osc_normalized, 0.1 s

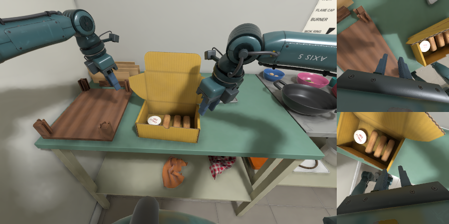R 447 -172 140, 22 12 -97, 43 -90 -1, 30. L 613 129 152, 13 -20 -97, -81 -59 1, 30. Base. Head -7 41. Camera 113 -11 432, 75 -9 -66, -12 -99 0

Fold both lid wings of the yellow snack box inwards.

[0.071, -0.125, 0.012, -0.010, -0.007, 0.002, 0.45, 0.004, -0.001, -0.002, 0.000, 0.000, 0.000, 0.46, 0.000, 0.000, 0.000, 0.000, 0.000]
